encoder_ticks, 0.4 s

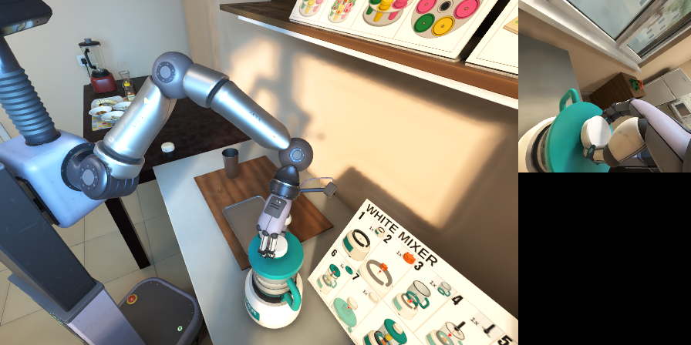R joints 147 21 -74 94 -9 -69 114, 130 -555 253, 0 -1 -100, -99 10 0, 42, tips 13 10 104, 20 64 105, 5 64 105, -8 37 47. Torso joints 756. Base. Camera -191 -677 726, 70 35 -62, 44 -90 -1
3717,2291,1205,3123,1946,1262,3340,42,13,10,104,20,64,105,5,64,105,-8,37,47,756,0,0,2048

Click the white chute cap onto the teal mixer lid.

3719,2290,1202,3121,1947,1256,3335,27,16,48,92,18,46,100,5,48,100,-8,37,47,756,0,0,2048
